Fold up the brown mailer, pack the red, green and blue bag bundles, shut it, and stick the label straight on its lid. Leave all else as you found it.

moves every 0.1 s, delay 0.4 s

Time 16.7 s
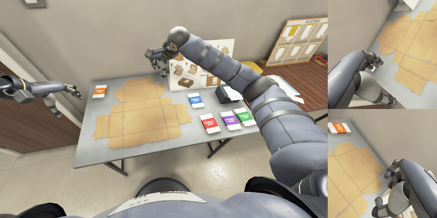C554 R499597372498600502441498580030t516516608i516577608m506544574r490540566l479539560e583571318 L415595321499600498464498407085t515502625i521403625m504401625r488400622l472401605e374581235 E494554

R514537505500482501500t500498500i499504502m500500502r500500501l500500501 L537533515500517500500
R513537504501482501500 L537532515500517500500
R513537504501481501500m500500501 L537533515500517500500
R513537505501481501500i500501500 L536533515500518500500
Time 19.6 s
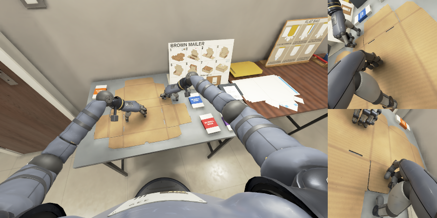C553 R514657381493600501401493511026t516519606i516575607m506543574r490540566l479539559e572592312 L465652343498600500407498463089t515506625i521401625m505402624r488400622l473402606e408610267 E494554

R493502501t501500500 Lm497494503
R494502501
Lm497493503
Rt501502500
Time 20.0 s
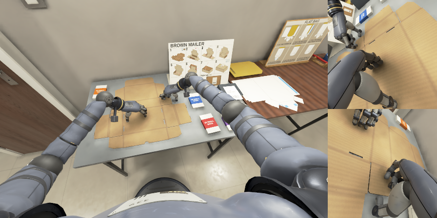C553 R513657381493600501401493511027t517518606i516575607m506543574r490540566l479539559e571592312 L465652344499600502407500463088t515506625i521401625m505403624r488400622l473402606e408610267 E494554

Lm497491502
R496502502500500502500 Lt500499500m497490502
R497499502501500509500t501503499 L498517500
R499495502501500517500 Lm497489502
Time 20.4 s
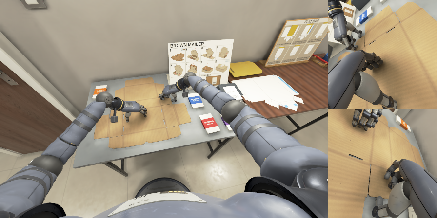C553 R511657380493600501401493511028t516517607i516575608m506543574r490540566l479539559e571592312 L465652344500600502407501463088t515506624i521401625m505404625r488400622l473402606e408610267 E494554

R499492502502500522500t501504498 Lm496489502
R499489502503500524500 Lm496488502
R498489501502500523500t501504498 Lm496487502
R495488501502500520500
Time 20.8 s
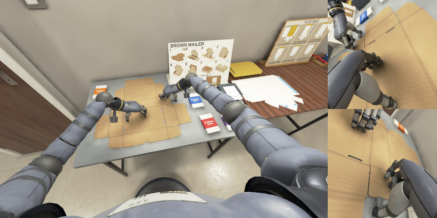C553 R512656380486599502402485511028t516516607i516575608m506543574r490540566l479539559e572593312 L465652344500600502407501463088t515506624i521401625m505404625r488400622l473402606e408610267 E494554

R491485501501500512500t501503499 Lm496486501
R486481500 Lm496486501
R481481499499500499500 Lm496485501
R478484499499500495500e506495503
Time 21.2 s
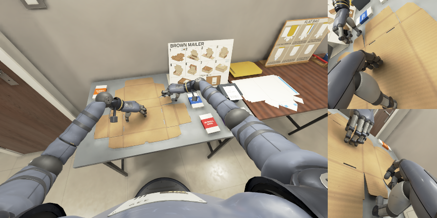C553 R512651380455589505411455510026t516518606i516575608m506543574r490540566l479539559e575598308 L465652344500600502407501463088t515506624i521401625m505404625r488400622l473402606e407610267 E494554

R475488499499500491500 Lm495485500
R474492499498500488500t501500501 Lm495485500
R473495498498500487500t501499501 Lm495485500
R472499498498500487500t500498501
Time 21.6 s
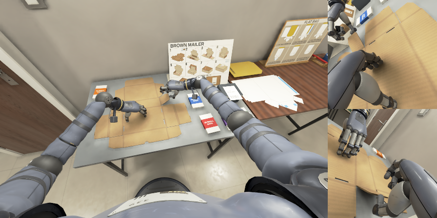C553 R507642380451587506414451510024t516521605i516575608m506543574r490540566l479539559e578600306 L465652344500600502407501463088t515505624i521401625m504403625r488400622l473402605e408610267 E494554

R472503498498500487500 Lt500501500m495485500
R474506499498500488500t500498502
R476510499498500488500t500498501
R477513499498500488500t500497501 Lm495484500
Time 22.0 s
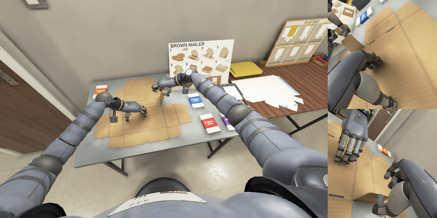C553 R498637378467594504406467510024t517521605i516575608m506543574r490540566l479539559e577595310 L465652344501600502407501463089t515505624i521401625m504402625r488400622l473402605e408610267 E494554

R478516500499500490500t500497501
R480517500499500494500
R484520500 Lm495484499
R487523501
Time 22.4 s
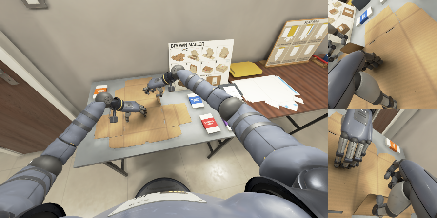C553 R487639375485599502402485511025t516519606i516575608m506543574r490540566l479539559e569590314 L465652344501600502407501463089t515506625i521401625m504402625r488400622l473402605e408610267 E494554

R491526502500500500500t500501500
R495523502 Lm495483499
R502503503
R509480505e520492506
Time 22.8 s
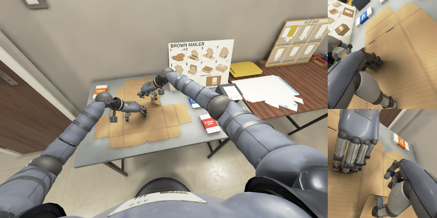C553 R480646374493600501401493511028t517517607i516575608m506543574r490540566l479539559e558589315 L465652344501600502407501463090t515506625i521401625m504401625r488400622l473402605e408610267 E494554

R517467507 Lm496487500
R523468507 Lt499499500m497491501
R531475508 Lm499495501
R539483507499498500500 Lt499493501i500503501m502505501
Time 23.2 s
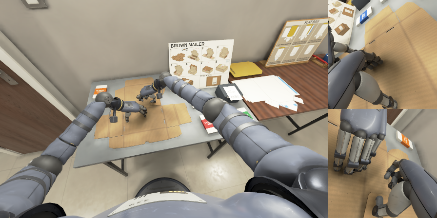C553 R479650373493600501401493511027t516518607i516575608m506543574r490540566l479539559e554591313 L465652344500600502407501463092t516506624i521401625m503396624r488400622l473402605e408610267 E494554

R546490506499497500500 Lt500487502i500506501m503510501
R549495503499497500500 Lt500483503i499508502m503512502
R549500496499497500500
R547503489499496500500e541501487 Lt500487501i499506501
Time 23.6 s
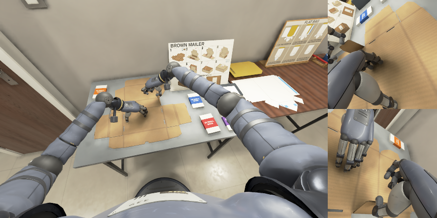C553 R490637375493600502401493510027t516518607i516575608m506543574r490540566l479539559e566586316 L465653344500600502407501463096t516507624i521401625m501389624r488400622l473402605e408610267 E494554

R546505485499495500500 Lt500488501m501507501
R546507483499495500500 Lt500486501i499507501m501508501
R543512481499495500500 Lt500487501i499506501
R539517481499495500500 Lt500491501i499505501m501507501
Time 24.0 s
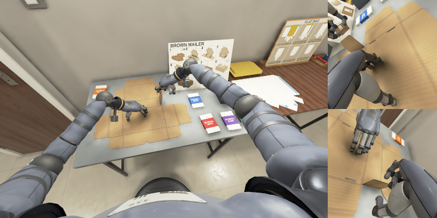C553 R510635374493600501400493506027t516518607i516575608m506543574r490540566l479539559e581586313 L465652344500600501407500463087t515501626i522404626m503394625r488400622l473402605e408610267 E494554

R530524481499496500500 Lt500494501i499504501m501505501
R522530482499497500500 Lt500496500i499503500
R516534484500497499500 Lt500498500i500502500
R512533487e509508488
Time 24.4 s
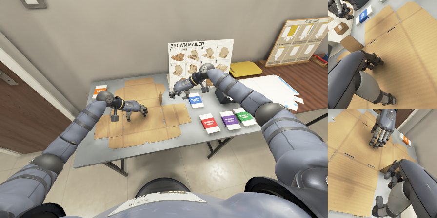C553 R529638366493600500400493499027t516518607i516575608m506543574r490540566l479539559e598588306 L465652344499600501407499463083t515498626i521404626m503395625r488400622l473402605e408610267 E494554

R506529492 Lt500499500i500501500
R500523498499500500500 Lt500501500i499500500m501503501
R494514501 Lt500503500i499499500
R492505501 Lt500504499
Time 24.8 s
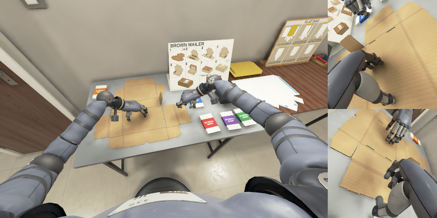C553 R538650358493600500400493494027t516518607i516575608m506543574r490540566l479539559e606592298 L465652344499600501407499463083t515498626i521404626m503396624r488400622l473402605e408610268 E494554

R492503500 Lt500505499i500498500
R491503500t500501500
hold
Lt500503500i499498500m500503501
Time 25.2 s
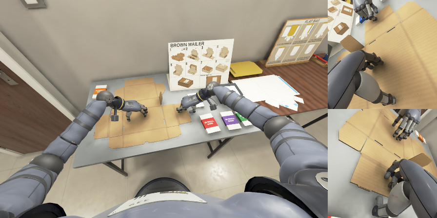C553 R538657356493600500400493494027t516518607i516575608m506543574r490540566l479539559e605594296 L465652344499600501407499463083t515498626i521404626m504396624r488400622l473402605e408610268 E494554

Rt500502499
hold
R496502501499500502500 Lt500497500i499500500m501504501
R497498501499500509500 Lt500492501i500503500m501506501
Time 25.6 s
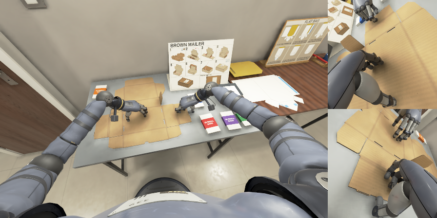C553 R537657355493600500400493494027t516517607i516575608m506543574r490540566l479539559e605594296 L465652344500600501407500463087t515502625i522404626m504395624r488400622l473402605e408610267 E494554

R498494501499500517500 Lt500487501i499505501m501507501
R498492501498500520500t500503499 Lt500488501
R498492502498499520500 Lt500491501i499503501m500506501
R497492502499499518500 Lt501495501m500505501
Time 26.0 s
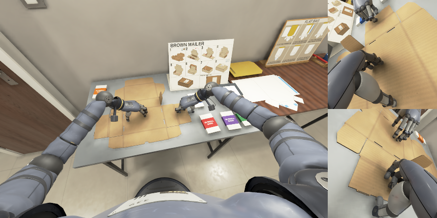C553 R537656355491600500401491494028t516517607i516575608m506543574r490540566l479539559e605595296 L465652344500600501407500463089t515503625i521403626m503395625r488400622l473402605e408610267 E494554

R496493502499500516500t501503498 Lt501498500i500501500m500504501
R495493501499500513500t500504498 Lt501500500i499500500m500503501
R494494501499500511500 Li500499500
R493494500 Lt500501500
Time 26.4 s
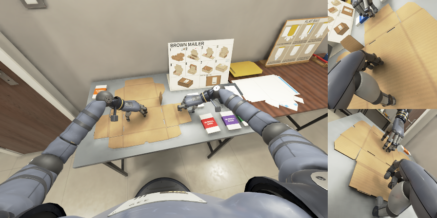C553 R536653355465594498407465493028t516517607i516575608m506543574r490540566l479539559e605598292 L465652344499600501407500463084t514499625i521404626m504396625r488400622l473402605e408610267 E494554

R492495500 Lt500502500m500502501
R491495501 Lt500503500i500498500
R491496501 Li500498499
R490495500t501502500e501497501 Lt501500500i500499500
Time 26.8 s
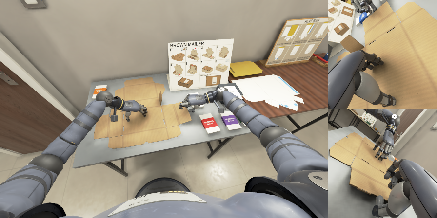C553 R536649355450586497414449494026t516518606i516575608m506543574r490540566l479539559e604601290 L465652344500600501407500463084t515500625i521404626m504397625r488400622l473402605e408610267 E494554

R489494500e502496502 Lt501495501i500501500m500504501
R484490499499500499500 Lt501492501i500503501
R479486498499499496500 Li500502500
R474487497500499492500
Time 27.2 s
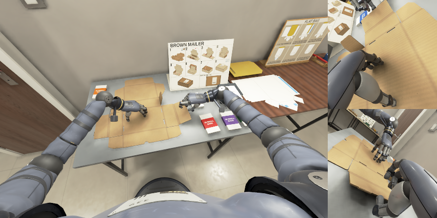C553 R535646355449586497414449494026t516519606i516575608m506543574r490540566l479539559e604601290 L465652344500600501407500463087t514502625i521404626m504397625r488400622l473402605e408610267 E494554

R472491497500500488500t500501500
R472496497500500487500 Lt501494501
R473498497500500487500t500499501 Lt501495501
R483498499500500486500 Lt501496500i500502500
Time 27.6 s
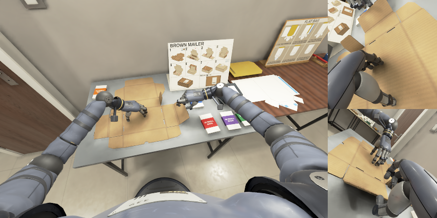C553 R531641354453588497412453494025t516520606i516575608m506543574r490540566l479539559e606599291 L465652344500600501407500463086t514501626i521404626m504396625r488400622l473402605e408610267 E494554

R495496502501500485500t500498501 Lt501497500
R502494504501500485500 Lm500504501
R501494501500502486500 Lt500498500i499501500
R490501488499511490500 Lt500499500i499500500m500503501
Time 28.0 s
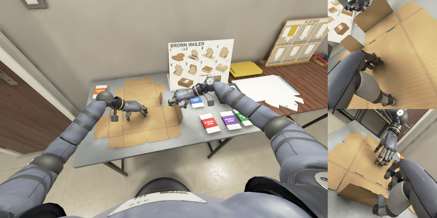C553 R522638352471596498404471494025t516520606i516575608m506543574r490540566l479539559e606594295 L465652344499600501407500463086t515501626i521403626m504396624r488400622l473402605e408610267 E494554

R477510474500521496500 Lt500501500i499499500
R471514465500525499500
R469513464500526501500 Lt500502500
R468513465500527501500 Li500498500
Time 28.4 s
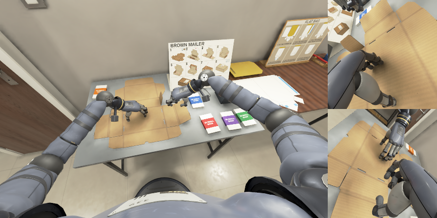C553 R522635351492600500400492496026t516519606i516575608m506543574r490540566l479539559e605589300 L465652344499600501407500463086t515501625i521403625m504396624r488400622l473402605e408610267 E494554

R468514465499527500500 Lt501503500
R469514466499528500500
R469513467500528500500
R469513466501527500500 Lt500499500i499500500
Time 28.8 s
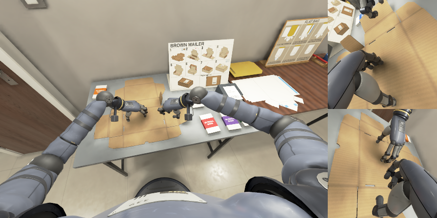C553 R510640336494600503405493532026t516519606i516575608m506543574r490540566l479539559e608592295 L465652344499600501407500463086t514501625i521403625m504396624r488400622l473402605e408610267 E494554

R470514468501526500500 Lt500494500i499502500m500505501
R476517474500522500500 Lt500493501i499503501
R482519482500516500500 Li500502501
R491522493500509500500 Lt500496501i500501501
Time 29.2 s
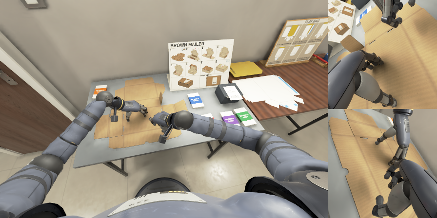C553 R497645321495600504425493566026t516519606i516575608m506543574r490540566l479539559e599607288 L465652344500600501407500463088t515503625i521403626m504396624r488400622l473402605e408610267 E494554

R497521501 Lt500497500m500504501
R499513507 Lt500495500i500502500m500505501
R499505509 Lt500493501i500503500
R498501511 Lt500493501
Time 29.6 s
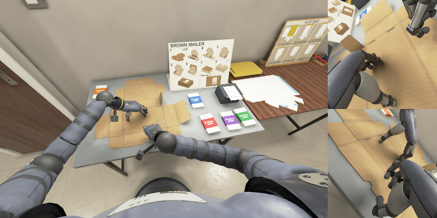C553 R488652310496600506447493584026t516519606i516575608m506543574r490540566l479539559e584621277 L465652344500600501407500463088t515502625i521403626m504396624r488400622l473402605e408610267 E494554

R498501510 Lt500496501i500502500
R499501508 Lt500498500i500501500m500504501
Re500498505 Lt500499500i499500500
Lt501500500m500503501
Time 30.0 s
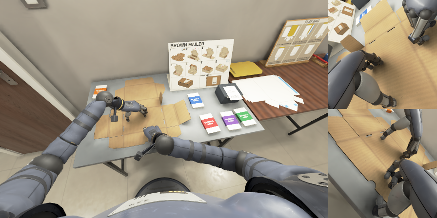C553 R488656312496600506448493585026t516519606i516575608m506543574r490540566l479539559e582623275 L465652344500600501407500463088t515502625i521403626m504396624r488400622l473402605e408610267 E494554

Li500499500
R500502504501500500500t498502499 Lt501501500
R500500504506500503500
R501497503511500507500t498503499
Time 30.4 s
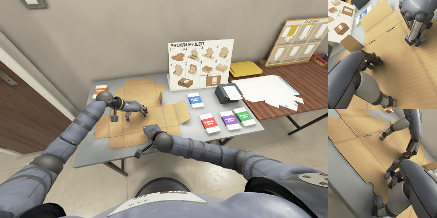C553 R487656313496600506448493585028t517517607i516575608m506543574r490540566l479539559e582622277 L465652344500600501407500463088t514503625i521403625m504396624r488400622l473402605e408610267 E494554

R501495504513500508500
R500495504512500507500t498503498 Lt501502500i500498500m500502501
R500495505512500507500t498504498
R500495506511500507500t497504498
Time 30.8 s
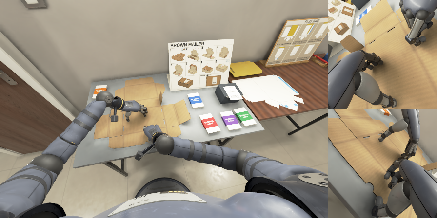C553 R487656313493599512448486584028t517517607i516575608m506543574r490540566l479539559e583622276 L465652344500600501407500463088t514503625i521403625m504396624r488400622l473402605e408610267 E494554

R500495507510500506500 Lt501500500i500499500
R500495507508500505500t497505498 Lt501497500i500501500m501504501
R499495507508500505500t497505497 Lt501495501i500502501
R499495507507500504500
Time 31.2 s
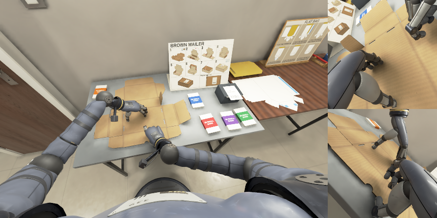C553 R487653313482594528450467580028t517517607i516575608m506543574r490540566l479539559e588623270 L465652344500600501407500463089t515504625i521402626m503396624r488400622l473402605e408610267 E494554

R499495507506500503500e504498498 Lt501497501
R499495507505500503500t499504498e503498500 Lt502496501
R499496507 Lt502492501i501505501m502506502
R499497508502500501500 Lt502490501i501506501m502507502
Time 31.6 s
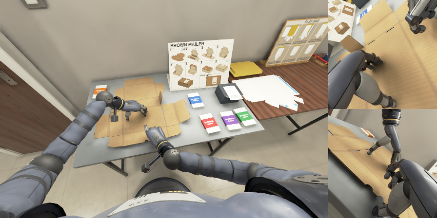C553 R487651314476589539453454576027t516518606i516575608m506543574r490540566l479539559e591624265 L465652345499600502407500462090t514503625i520401625m502395624r488400622l473402605e408610267 E494554

R498496508t499502499 Lt502489501
R499498503t501498501
R500497502t501497502 Lt501492502i501505501m501506502
R500497503t501497502 Lt501494501i501504501
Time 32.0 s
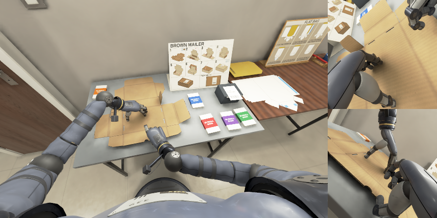C553 R487649315473586544455449573024t515521605i516575608m506543574r490540566l479539559e592624264 L465652345499600502407500462089t513503625i519401626m502395624r488400622l473402605e408610267 E494554

R499497503 Lt501496501i501503501m501505502
R499497503 Lt501494501i501504501
R499496504 Lt501492501i501505501
R500496505 Lm501506502
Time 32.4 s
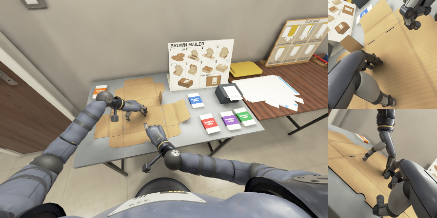C553 R487648316473585544455448573025t516520606i516575608m506543574r490540566l479539559e592623264 L465652344499600502407500462087t514501625i520402626m503396624r488400622l473402605e408610267 E494554

R500496505 Lt501490501i501506501m501506501
R499496504
R499497503 Lt502491501
Lt502492501i501505501
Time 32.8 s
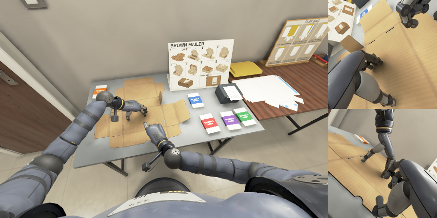C553 R487646317473585544455448573026t516518607i516575608m506543574r490540566l479539559e591623265 L465652344499600502407500462087t514501625i520402626m503396624r488400622l473402605e408610267 E494554

Lt502493501
Lt501494501i501504501m501505502
Lt501495501
hold
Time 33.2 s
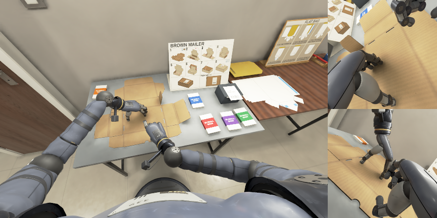C553 R487644317473585544455448573026t516518607i516575608m506543574r490540566l479539559e591623266 L465652344499600501407500462087t514501625i520402626m503396624r488400622l473402605e408610267 E494554

R500502503
R499502504 Lt501493501
Lt502492501i501505501
Lm501506502
Lm501506501
hold
R500503500494500497500
R500507498484500490500
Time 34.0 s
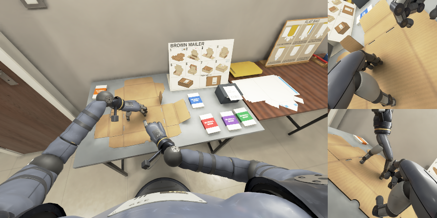C553 R487644318473585544455448573026t516518607i516575608m506543574r490540566l479539559e591623267 L465652344499600502407500462086t514501626i520402626m503396624r488400622l473402605e408610267 E494554

R500512495477499486500e484496527
R500518489474499484500e481496526
R502523490479499487500 Lt501493501
R501524495487499492500 Lt501494501i501504501
R500520501494500496500 Lm502505502
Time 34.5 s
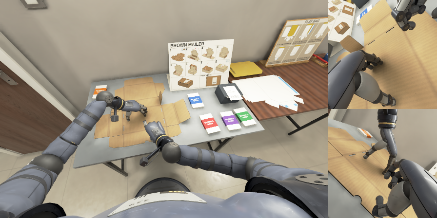C553 R487646316481593531451463579026t516518607i516575608m506543574r490540566l479539559e589623269 L465652344499600502407500462086t514501626i519402626m502396624r488400622l473402605e408610267 E494554

R498510506
R498503509
R498501511 Lt501492501i501505501
R499501509
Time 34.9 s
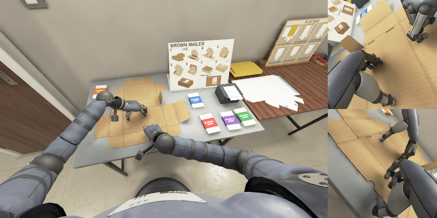C553 R488656312496600507446492584026t516518607i516575608m506543574r490540566l479539559e583622276 L465652344499600501407500462086t514501626i519402626m502396624r488400622l473402605e408610267 E494554

Lt501491501i501506501m501506502
Rt499502499
R499502505 Lt502491501m501506501
Rt498503498
